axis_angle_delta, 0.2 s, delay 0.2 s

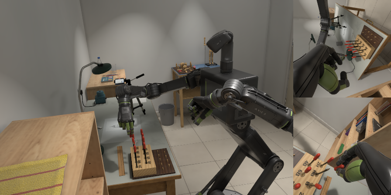R 566 -51 252, -1 -1 -100, 22 98 -1, 3, tips 15 37 124, 23 54 125, 6 56 125, -10 43 56, -22 42 51. L 373 262 401, 65 -18 -74, 28 96 2, 10, tips 18 -29 106, 18 -64 108, 7 -44 74, -10 -40 66, -21 -39 60. Base. Camera 788 1033 837, -27 -90 -34, -94 32 -8

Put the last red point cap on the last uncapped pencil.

right position: -0.4 0.2 -1.0; gripper: 0.0; thumb: 0.1 1.3 -0.5; index: -0.2 -0.7 -0.3; middle: 0.0 -0.8 -0.4; ring: 0.0 0.0 0.0; little: 0.0 0.0 0.0
left position: 0.0 0.0 0.0; gripper: 1.0; thumb: 0.0 0.0 0.0; index: 0.0 0.0 0.0; middle: 0.0 0.1 0.0; ring: 0.0 0.0 0.0; little: 0.0 0.0 0.0
base: 0.0 0.0 0.0
